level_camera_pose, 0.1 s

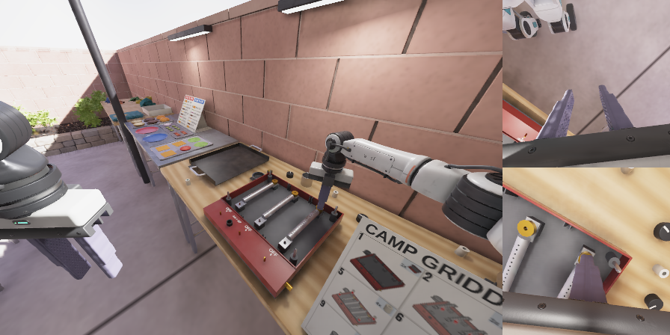R 264 456 467, 0 100 0, 89 0 -46, 0. L -278 314 162, 0 100 0, -100 0 -3, 47. Base. Camera 1379, 0 52 85, 100 0 0
R566614367500600500589500454000 L430578291500600500400500497047 B500500500

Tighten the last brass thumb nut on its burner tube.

R566614367500600500589500454037 L431579291500600500400500497047
